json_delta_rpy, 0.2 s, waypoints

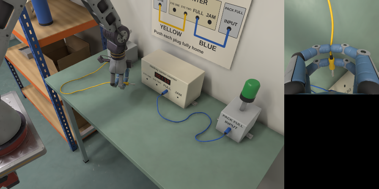R 755 36 56, 0 1 -100, 76 65 0, 0, tips 18 -7 130, 18 5 130, -18 11 129, -18 -12 129. Camera 376 -625 693, 44 59 -68, 79 -61 -1

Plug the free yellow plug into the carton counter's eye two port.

{"arm": {"position": {"x": 17.4, "y": -38.9, "z": 0.0}, "rotation": {"roll": -0.7, "pitch": -0.2, "yaw": 17.5}, "thumb": {"thumb_x": 0.1, "thumb_y": 13.3, "thumb_z": -9.8}, "index": {"index_x": 0.0, "index_y": -20.6, "index_z": -15.9}, "middle": {"middle_x": 0.0, "middle_y": -19.5, "middle_z": -12.7}, "ring": {"ring_x": 0.0, "ring_y": 20.8, "ring_z": -13.0}}}
